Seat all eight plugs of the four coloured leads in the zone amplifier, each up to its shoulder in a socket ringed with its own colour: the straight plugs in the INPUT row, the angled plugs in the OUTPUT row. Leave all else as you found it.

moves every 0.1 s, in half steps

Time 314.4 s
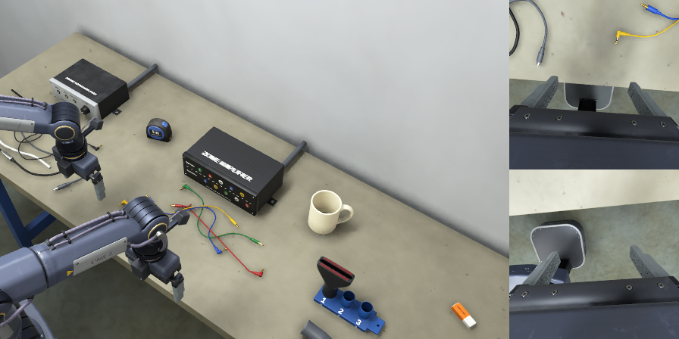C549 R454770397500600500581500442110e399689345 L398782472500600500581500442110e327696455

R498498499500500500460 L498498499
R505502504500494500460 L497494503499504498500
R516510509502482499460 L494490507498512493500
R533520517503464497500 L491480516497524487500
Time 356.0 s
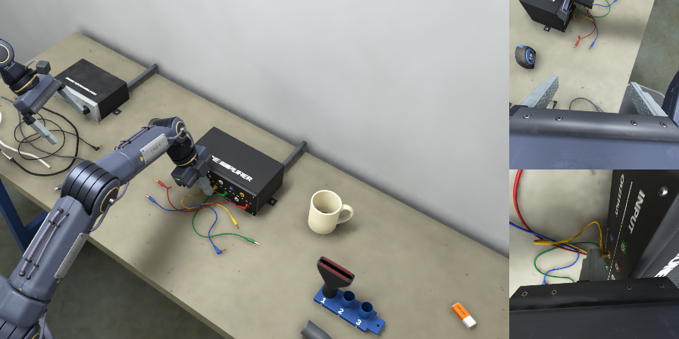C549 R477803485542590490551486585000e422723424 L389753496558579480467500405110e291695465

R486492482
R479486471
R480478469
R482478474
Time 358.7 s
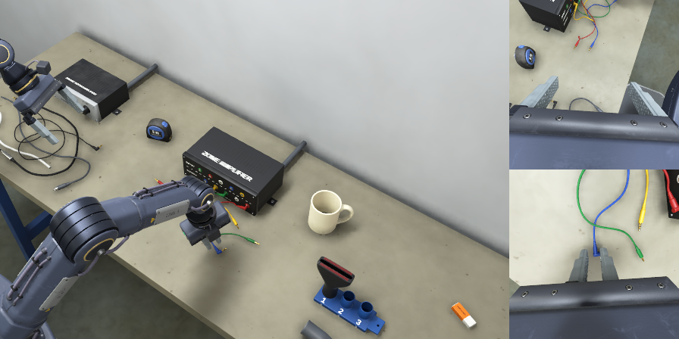C549 R481802443515598510583482553018e430703385 L390753496558579480467500406110e291695465

R504518501
R504522501500502500500
R502522501
R502518501
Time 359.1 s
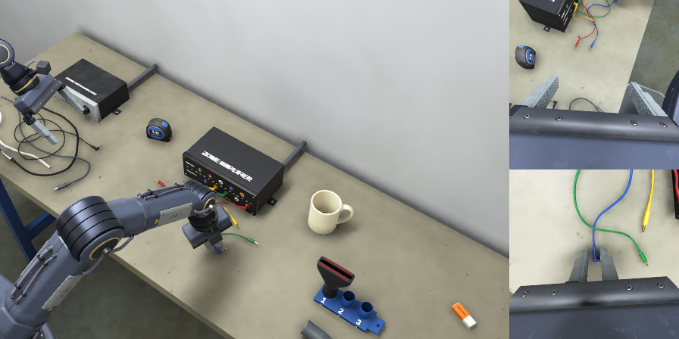C549 R482807444515598510583482552018e432706387 L390753496558579480467500405110e291695465

R502512501
R500508500
R498504499
hold
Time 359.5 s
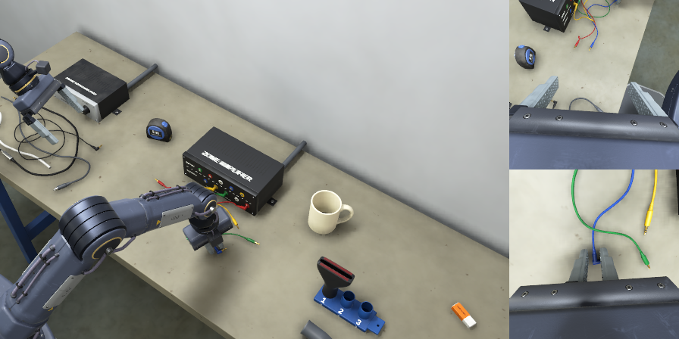C549 R483808444515598510583482552018e432706388 L389753496558579480467500406110e291695465

R498504499500500500482
hold
hold
hold
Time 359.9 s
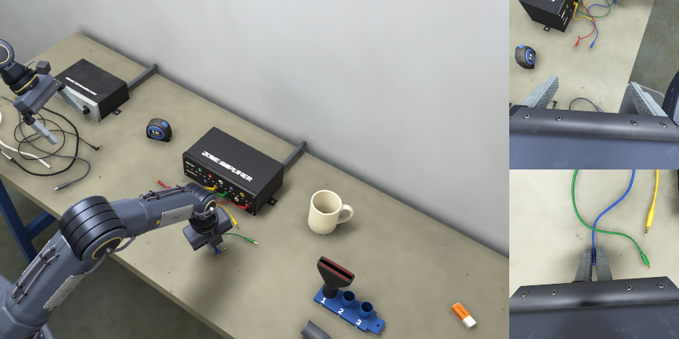C549 R482808444515598509583483552006e432706388 L390753496558579480467500405110e291695465

hold
hold
hold
hold
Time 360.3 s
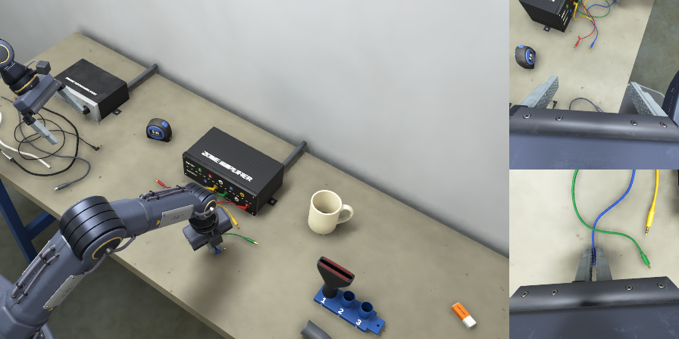C549 R482808444515598509583483552006e432706388 L390753496558579480467500406110e291695465

hold
hold
R499492504501498498500
R497480510499498498500
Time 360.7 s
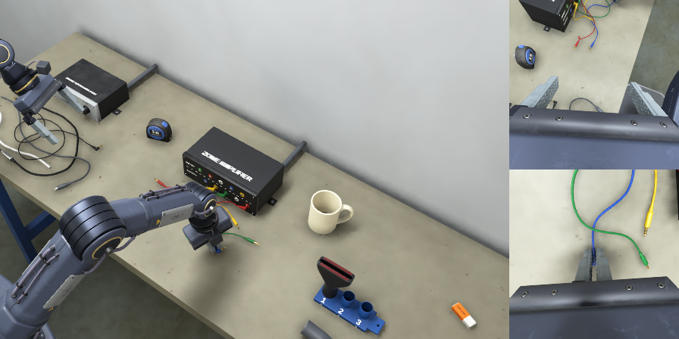C549 R482808444515598509583482553006e432706388 L390753496558579480467500406110e291695465

R490462522495494495500
R480448536494490492500
R470448556491484489500e467488535
R466454569487482486500
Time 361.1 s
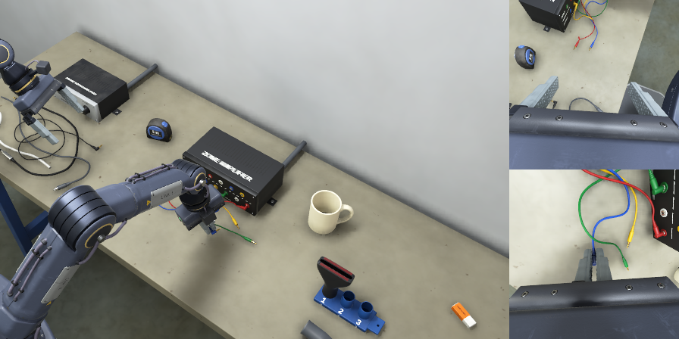C549 R478798454521598505576480561006e427704392 L390752496558579480467500405110e291695465

R464472575484480483500
R464488575484480483500
R461498578483480485500
R462500577485480486500
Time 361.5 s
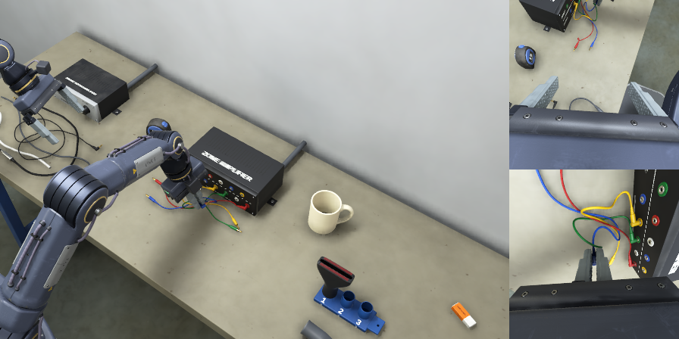C549 R470795471532595497564481574006e421707406 L390753496558579480467500405110e291695465

R464504577485480487500
R468506570485482487500
R477514560486486490500
R490520545491490493500
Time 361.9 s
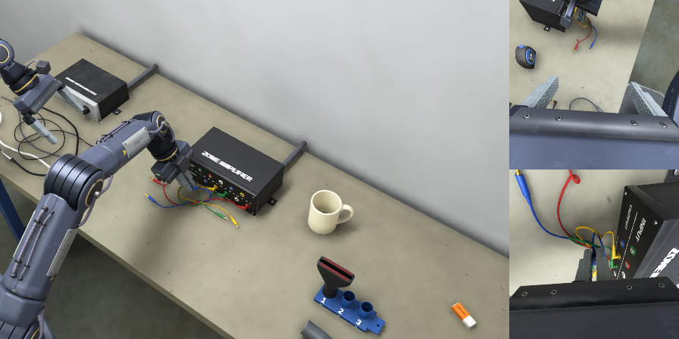C549 R464798486540591491553485583006e416715420 L389753496558579480467500405110e291695465

R502526530
R510526517
R510522509
R505514505
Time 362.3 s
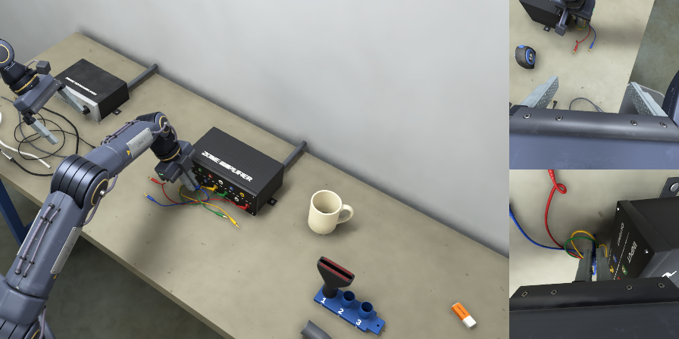C549 R466803490541591491552485584006e416721426 L389753496558579480467500405110e291695465

hold
hold
R501500498
hold
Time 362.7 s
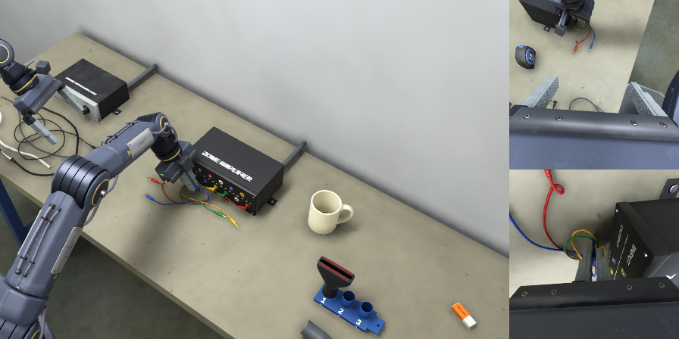C549 R466804490541591491552485584006e416722426 L389753496558579480467500405110e291695465

hold
hold
hold
hold
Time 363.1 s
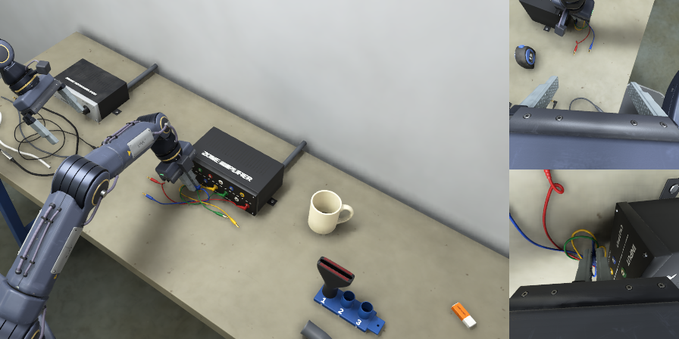C549 R466804490541591491552485584006e417722426 L389753496558579480467500406110e291695465

hold
hold
hold
hold
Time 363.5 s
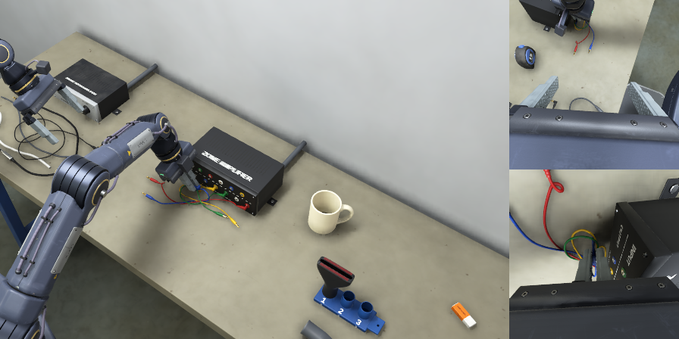C549 R466804490541591491552485584006e417722426 L389753496558579480467500406110e291695465

hold
hold
hold
hold
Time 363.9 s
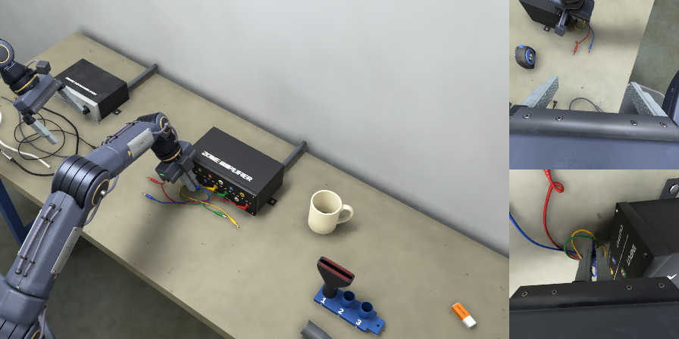C549 R466804490541591491552485584006e417722426 L389753496558579480467500406110e291695465

hold
hold
hold
hold
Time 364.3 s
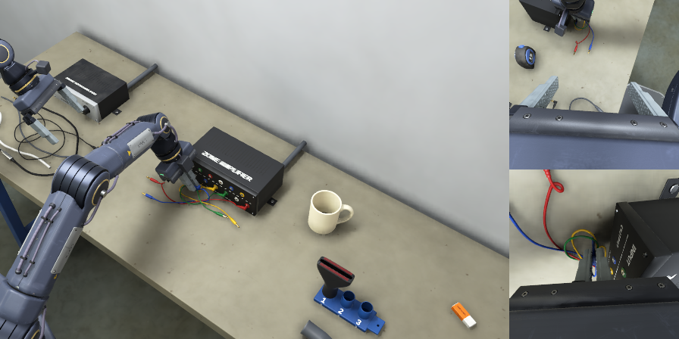C549 R466804490541591491552485584006e417722426 L389753496558579480467500406110e291695465

hold
hold
R502498501
R505498504502498501500
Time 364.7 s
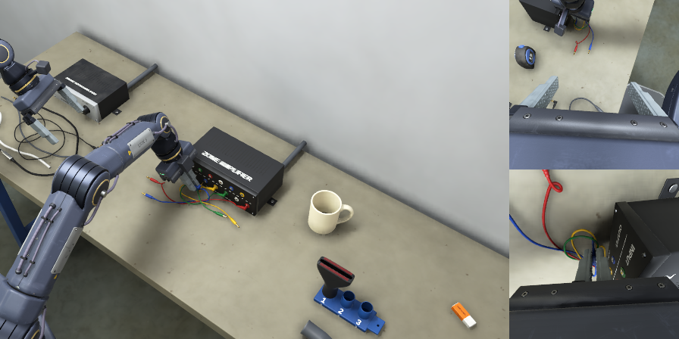C549 R466804490541591492552485584006e417722426 L389753496558579480467500406110e291695465

R506500508
R508500508502498499500
R506500508502496499500
R506498508
